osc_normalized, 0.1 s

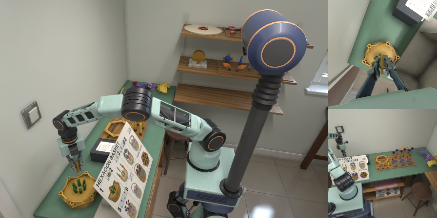R 605 86 159, -1 -1 -100, -74 -68 2, 14. Base. Camera 141 705 970, 10 -83 -55, -99 -15 6

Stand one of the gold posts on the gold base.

[-0.020, 0.162, -0.005, -0.006, 0.001, -0.063, 0.99, 0.000, 0.000, 0.000]
